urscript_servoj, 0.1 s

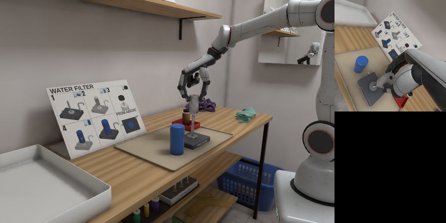R joints 36 -1 103 13 66 -77, 539 -214 1039, -3 0 -100, 98 19 -2, 34, tips 21 37 177, 34 92 178, 9 93 178, -14 61 79, -31 60 72. Torso joints 406. Base. Camera 282 806 1240, 34 -91 -25, -93 -35 2
servoj([0.6286, -0.0187, 1.8011, 0.2279, 1.1483, -1.3477])
rq_move(192)
set_thumb([0.021, 0.037, 0.177])
set_index([0.034, 0.092, 0.178])
set_middle([0.009, 0.093, 0.178])
set_ring([-0.014, 0.061, 0.079])
set_little([-0.031, 0.060, 0.072])
set_torso([0.406])
set_base([0.000, 0.000, 0.0000])

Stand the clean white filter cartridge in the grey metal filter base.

servoj([0.6278, -0.0074, 1.8305, 0.2514, 1.1109, -1.3580])
rq_move(219)
set_thumb([0.022, 0.052, 0.174])
set_index([0.032, 0.085, 0.176])
set_middle([0.008, 0.085, 0.175])
set_base([0.000, 0.000, 0.0001])
